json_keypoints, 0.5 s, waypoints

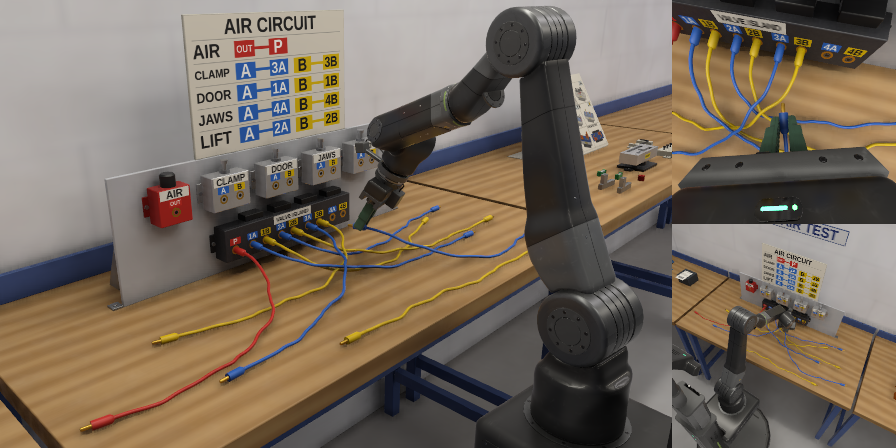R 613 -22 88, 45 21 -87, 41 -91 -1, 12. Base. Camera -362 846 555, 73 -59 -34, -64 -77 -1
{"arm": {"points": [559.7, -47.6, 192.3, 606.8, -7.7, 88.2, 619.8, -36.6, 87.8]}, "base": [0.0, 0.0, 0.000]}

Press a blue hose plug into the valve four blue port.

{"arm": {"points": [629.8, -60.4, 177.6, 688.4, -44.5, 73.6, 690.3, -64.4, 73.6]}, "base": [-0.1, 0.0, 0.000]}
